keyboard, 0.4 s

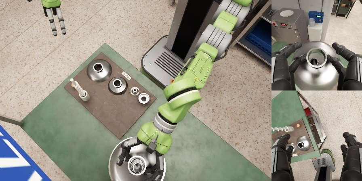R -352 779 569, -12 93 -35, -46 26 85, 126, tips 18 -74 147, 18 74 147, -18 74 147, -18 -74 147. L 5 637 -25, -46 55 -70, -84 -1 54, 74, tips 19 46 147, 18 -45 147, -18 -32 147, -18 33 147. Base. Camera 1033, 1 95 31, 100 -1 0

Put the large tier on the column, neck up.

L> d3 f43 s10
